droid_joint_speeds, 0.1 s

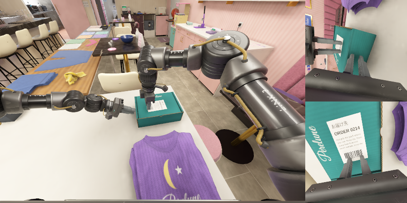R joints 107 -5 -108 76 -72 22 71, 539 28 101, -1 5 -100, -98 -21 0, 24. L joints 92 49 -119 111 -7 12 -17, 521 120 72, 16 -85 -50, -10 49 -86, 14. Torso joints 626. Base. Head 0 45. Camera 131 0 544, 71 0 -71, 0 -100 0

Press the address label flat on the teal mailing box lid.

[0.21, -0.06, -0.21, 0.13, 0.16, 0.11, 0.17, 0.70, 0.01, 0.01, 0.00, 0.01, 0.00, 0.00, 0.00, 0.87, -0.005, 0.000, 0.000, 0.00, 0.00, 0.00]
